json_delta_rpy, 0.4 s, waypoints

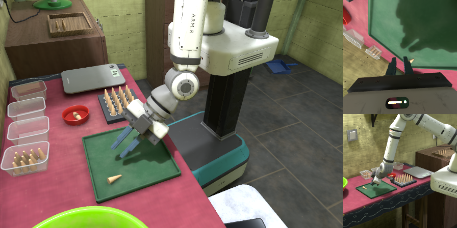R 567 307 51, 72 -9 -69, -40 76 -52, 19. Base. Camera 715 721 506, -46 -64 -62, -83 56 4

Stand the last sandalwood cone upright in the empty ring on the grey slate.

{"arm": {"position": {"x": 35.9, "y": 40.9, "z": -8.0}, "rotation": {"roll": 31.0, "pitch": 2.8, "yaw": -17.1}}, "base": {"forward": -0.1, "left": 0.0, "turn_left": 0.0}}
